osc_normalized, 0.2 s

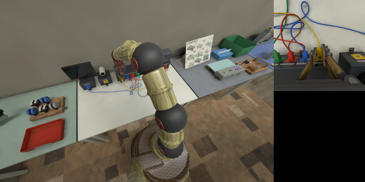R 645 188 56, 1 0 -100, -11 99 0, 18. Base. Camera 47 178 749, 53 -12 -84, -22 -98 0

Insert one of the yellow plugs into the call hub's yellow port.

[0.030, 0.006, 0.004, -0.001, -0.008, 0.000, 0.87, 0.000, 0.000, 0.000]
